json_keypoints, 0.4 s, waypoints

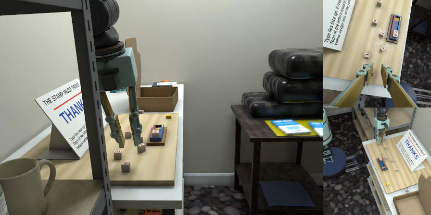R 572 -467 106, -9 -19 -98, -99 -8 11, 30. Base. Camera 400 250 400, 10 -96 -28, -100 -9 -5
{"arm": {"points": [582.9, -444.0, 223.4, 596.7, -465.1, 103.5, 547.2, -469.1, 108.9]}, "base": [0.0, 0.0, 0.000]}

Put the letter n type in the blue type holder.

{"arm": {"points": [579.7, -439.8, 206.6, 604.1, -439.6, 86.5, 554.2, -443.0, 86.8]}, "base": [-0.5, 0.1, 0.000]}
